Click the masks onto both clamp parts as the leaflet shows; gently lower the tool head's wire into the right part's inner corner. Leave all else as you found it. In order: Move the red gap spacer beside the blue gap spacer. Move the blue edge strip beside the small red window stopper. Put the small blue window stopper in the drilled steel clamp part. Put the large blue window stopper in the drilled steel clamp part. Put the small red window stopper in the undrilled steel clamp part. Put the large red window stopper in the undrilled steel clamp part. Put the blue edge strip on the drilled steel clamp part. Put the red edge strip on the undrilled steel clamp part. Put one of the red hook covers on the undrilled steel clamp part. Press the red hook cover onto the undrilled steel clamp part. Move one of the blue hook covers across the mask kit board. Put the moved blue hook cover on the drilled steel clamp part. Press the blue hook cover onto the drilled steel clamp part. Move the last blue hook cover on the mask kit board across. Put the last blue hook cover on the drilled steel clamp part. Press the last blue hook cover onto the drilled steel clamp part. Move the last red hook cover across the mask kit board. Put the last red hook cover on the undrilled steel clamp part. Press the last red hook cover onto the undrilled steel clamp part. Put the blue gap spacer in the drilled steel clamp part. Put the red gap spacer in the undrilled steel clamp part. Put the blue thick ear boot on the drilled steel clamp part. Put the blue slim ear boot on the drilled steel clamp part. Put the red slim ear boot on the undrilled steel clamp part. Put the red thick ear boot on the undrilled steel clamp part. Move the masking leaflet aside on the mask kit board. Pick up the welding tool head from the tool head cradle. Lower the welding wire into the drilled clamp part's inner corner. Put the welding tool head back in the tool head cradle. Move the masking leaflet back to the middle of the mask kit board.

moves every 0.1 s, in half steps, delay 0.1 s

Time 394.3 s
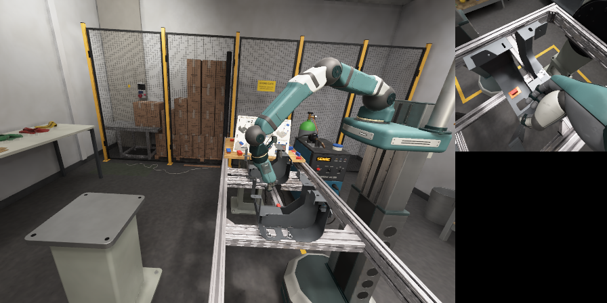C520 R546591434513573568530562428024t515527624i521566625m504566625e591480443

R469464496506552521500
R469462496505552520500
R469464496504554519500
R469464496504554519500
R468464497501554518500
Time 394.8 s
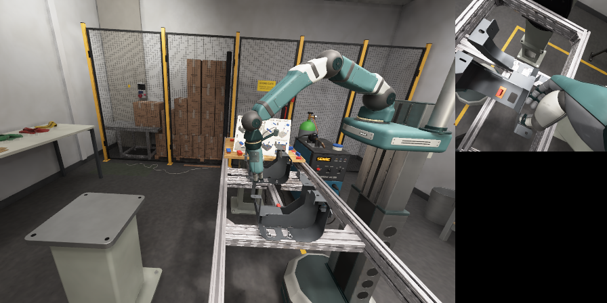C520 R538582433532573560481567428024t515527624i521566625m504566625e592474447

R469462499499554517500
R470462500499554517500
R472462499497554517500
R470462497497554517500
R470462500495554515500
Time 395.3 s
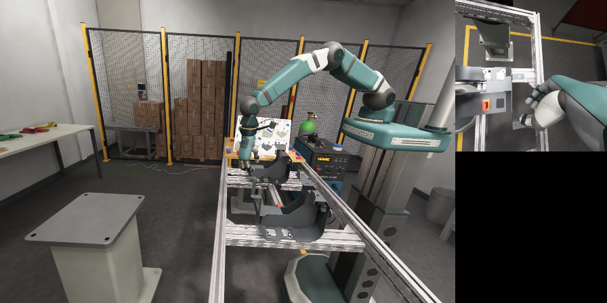C520 R531573432545579541442561446024t515527624i521566625m504566625e594468450

R470462500492554515500
R472462502492554515500
R473462500490554515500
R473462500490554515500
R474462502488554514500
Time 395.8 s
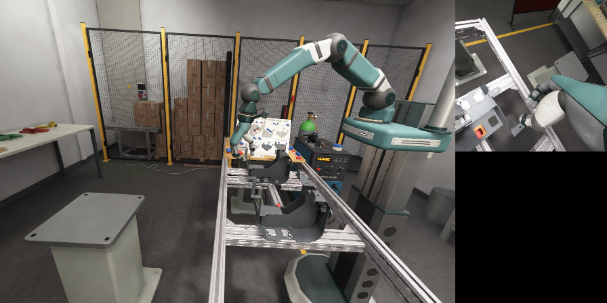C520 R522562430546589507413546483024t515527624i521566625m504566625e598458454

R474462502485552514500
R473462500485552514500
R473462500482552513500
R474464502481552512500
R474462502480552513500
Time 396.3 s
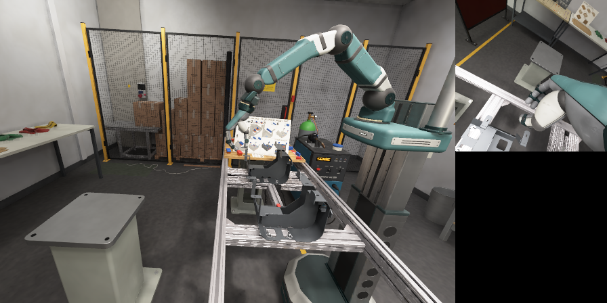C520 R515552429530592474409536522024t515527624i521566625m504566625e602451457

R476462503478552512500
R477464502478550512500
R476466500475546512500
R480472499480540511500
R484476501483530508500
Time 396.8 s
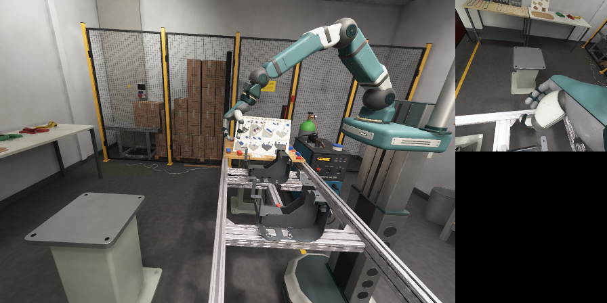C520 R507542428503586448422535553024t515527624i521566625m504566625e606446459

R493488501490518504500
R497496500
hold
hold
hold
hold
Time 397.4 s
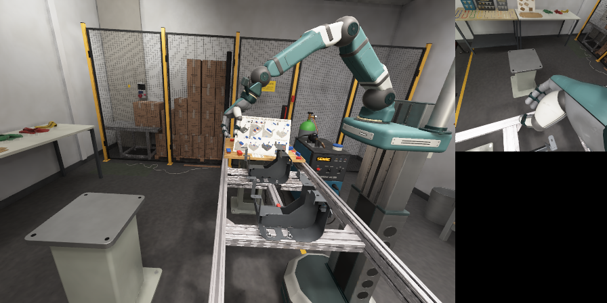C520 R506540428497583444426536557024t515527624i521566625m504566625e607445459

B498500500
B493500499
B484500498
B474500497
B465500496
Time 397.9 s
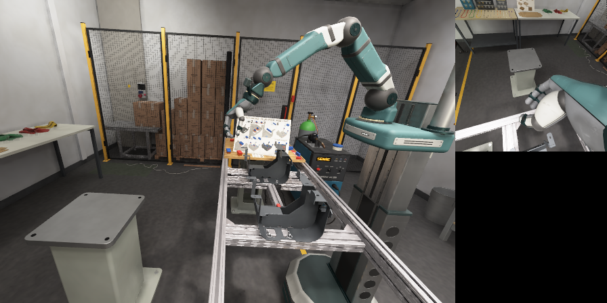C520 R512541430497583444427536558024t515527624i521566625m504566625e613445460

B457500495
B450500494
R501498501 B444500493
B438500492
B434500491
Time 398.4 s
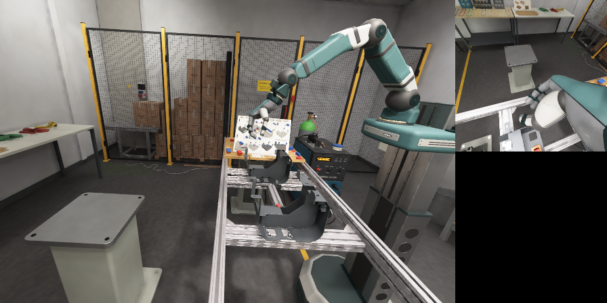C520 R535541433496583445428536559024t515527624i521566625m504566625e633445461

B432501490
B430501490
B429501492
B431500492
B433500492
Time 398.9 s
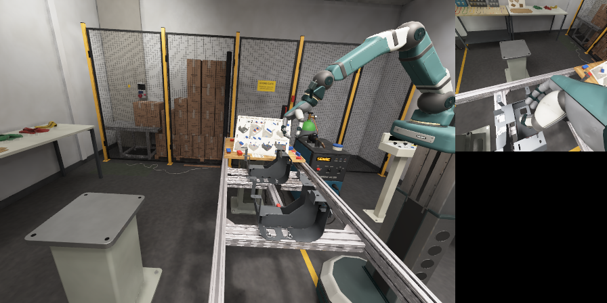C520 R571540438494583445430536562024t515527624i521566625m504566625e670445462

B437500491
B441501491
B447501492
B454500495
B462500497
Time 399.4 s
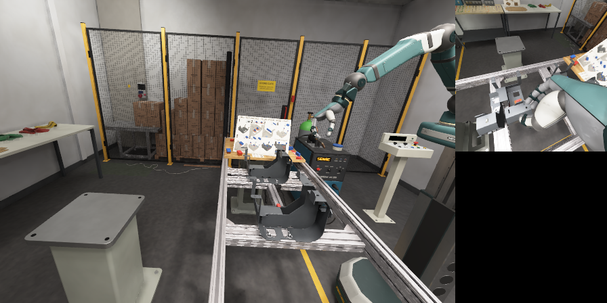C520 R605540440492583445432536564024t515527624i521566625m504566625e708445462

B470500496
B479500496
B489500498
B498500498
B506500493
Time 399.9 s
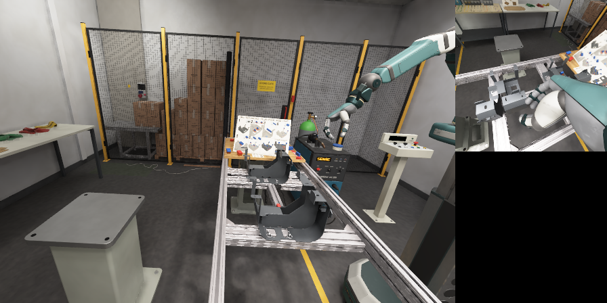C520 R614540441491583445432536565024t515527624i521566625m504566625e717445462

B513500484
B519500474
B526499464
R497502503 B533499456
B539498449
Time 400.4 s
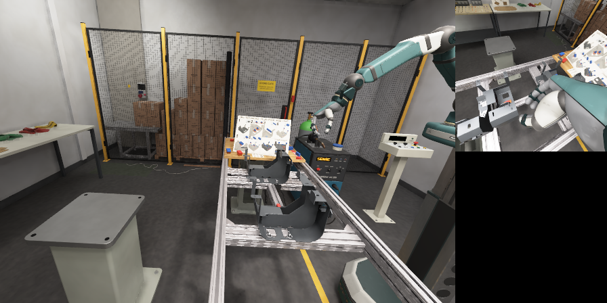C520 R601540462486583446440536571024t515527624i521566625m504566625e706445472

B544498442
R498500503 B548497436
B553497431
B557496427
B560496423
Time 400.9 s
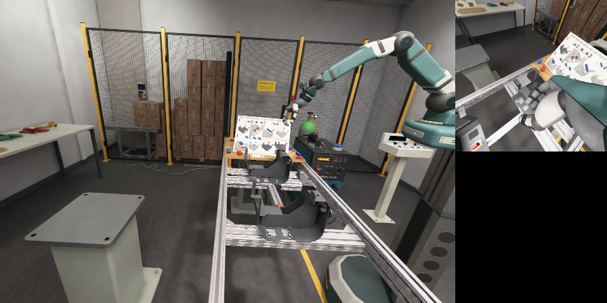C520 R579540516473583451459536584024t515527624i521566625m504566625e683445499

R500500504 B561495420
B562495419
B563495419
B563495420
B562495420
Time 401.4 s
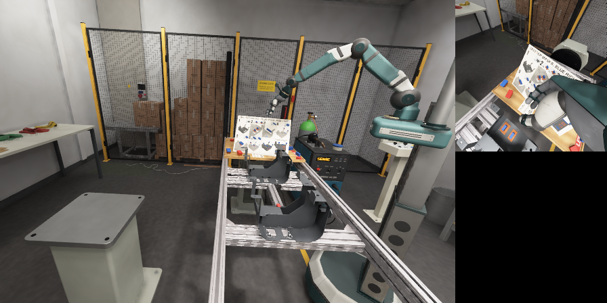C520 R572540587460583462486536592024t515527624i521566625m504566625e666445540

B560495423
B557496427
B553496432
R502498498 B549496436
B545497442
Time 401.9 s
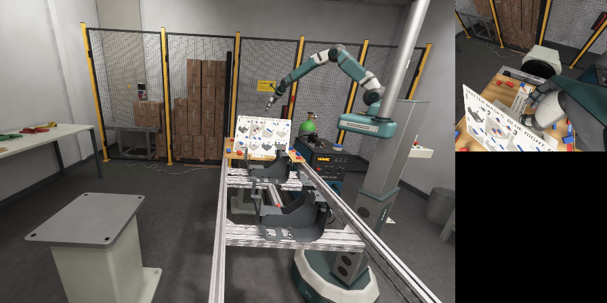C520 R582540645452583473510536593024t515527624i521566625m504566625e661445572

B539497451
R501500498 B533498458
R501498496 B527498467
B521499475
B514499483
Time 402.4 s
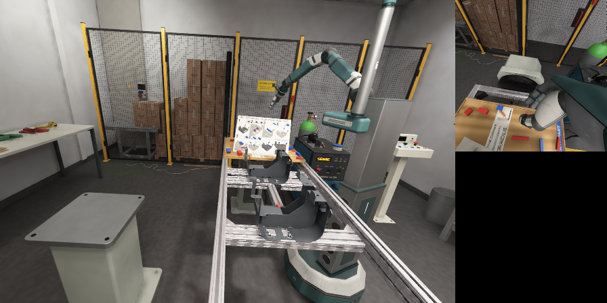C520 R597540683448583482526536590024t515527624i521566625m504566625e663445601

R499498496 B506499491
hold
hold
hold
hold
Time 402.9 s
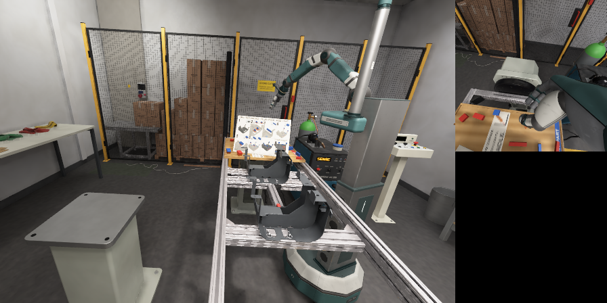C520 R598540685447583482527536590024t515527624i521566625m504566625e664445603

hold
hold
hold
hold
hold
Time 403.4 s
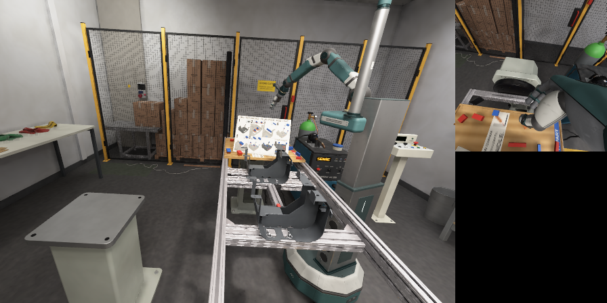C520 R599540686447583483527536589024t515527624i521566625m504566625e664445603

R500524500t500493500i500507500m500507500 B500500500
R502552499
R502580499
R502596499
R502604499
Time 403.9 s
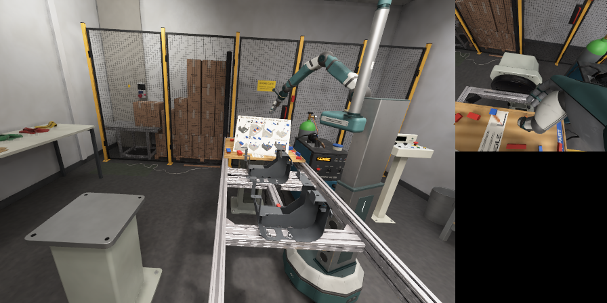C520 R599556686447583482527536589037t515521624i521573625m504573625e661451608

R502604499
R504606499
R504606499
R502604499
R502602499
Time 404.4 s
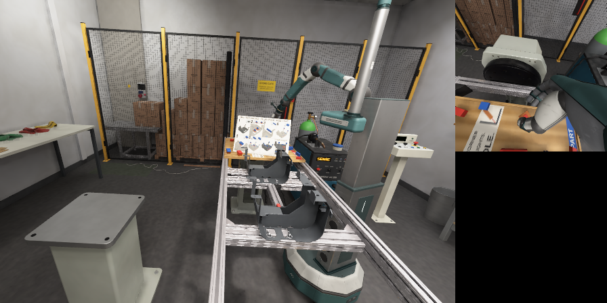C520 R599584685447583482527536589038t515521624i521573625m504573625e655468616

R504590500
R504576500
R504556500
R502536499
R502516499
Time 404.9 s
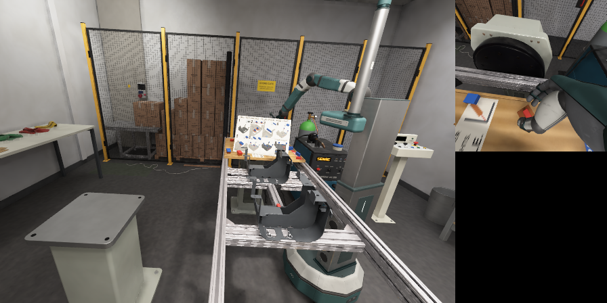C520 R599603685447583482527536589038t515521624i521573625m504573625e653482620

hold
R503500501
R501500502
hold
hold
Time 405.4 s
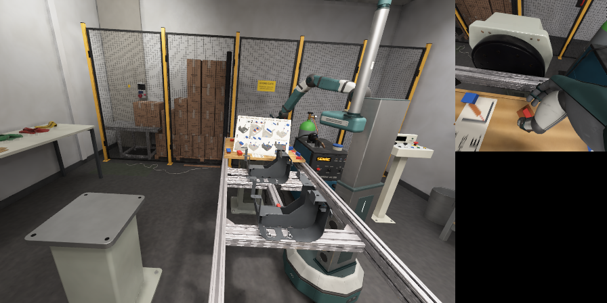C520 R600603685447583483527536589038t515521624i521573625m504573625e653483620

hold
hold
R499500498
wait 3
R502510499
R504520499
R504530499
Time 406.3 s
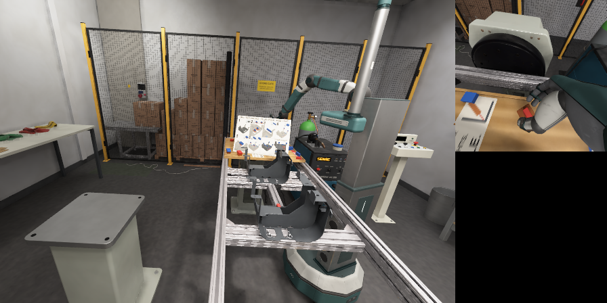C520 R600605685447583483527536589038t515521624i521573625m504573625e653483620

R504536499
R504536500
R503530501
R500522500
R500512500
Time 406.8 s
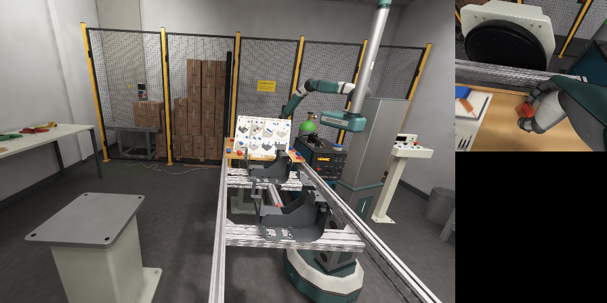C520 R600614685447583483527536589038t515521624i521573625m504573625e652491621

R502506499
hold
hold
Rt500506500i500494500m500494500
Rt500502500i500499500m500499500
Rt500508499i500495499m500497499
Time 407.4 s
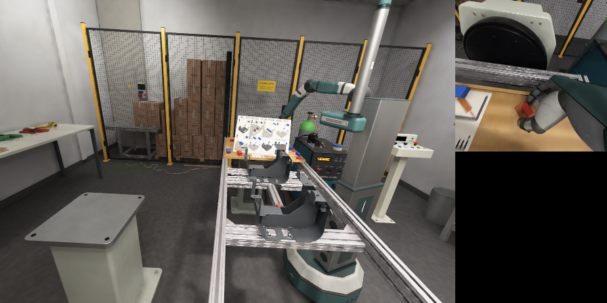C520 R600614685447583483527536589033t515523624i521571625m504571625e652492621

Rt500504500i500495500m500495500
R500500500i500496500m500495500
Rt500502501i500497501
Rt500503500i500501500m500496500
hold
